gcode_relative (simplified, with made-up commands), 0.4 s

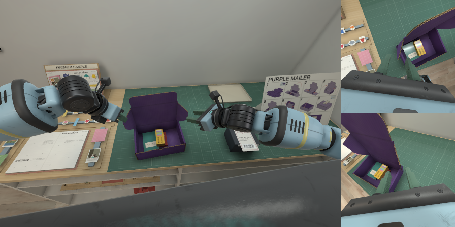R 472 -168 189, 65 48 -59, 62 -78 4, 40. L 485 134 222, 38 -23 -90, -58 -82 -4, 40. Base. Camera 106 -12 630, 66 -10 -74, -16 -99 0

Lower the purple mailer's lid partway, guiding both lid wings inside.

T1 G91 G1 X29.6 Y14.3 Z-24.1 A-0.1 B-0.1 C3.1 S40.0
T2 G91 G1 X12.0 Y-9.1 Z-37.5
